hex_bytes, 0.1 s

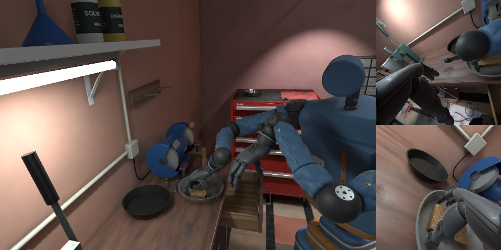R 10 638 887, -1 100 1, -91 -1 42, 56, tips 17 -3 124, 28 96 125, 6 44 75, -13 40 67. L 180 474 742, 0 100 0, 95 0 32, 96, tips 17 13 122, 29 -106 123, 6 -107 125, -18 -107 121. Camera 790, -2 34 94, 100 5 0

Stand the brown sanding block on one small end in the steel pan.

7FF8008008008008007BE8008138008007F3800800800800800800800801800800800800800000800800800800800800800800800800800800
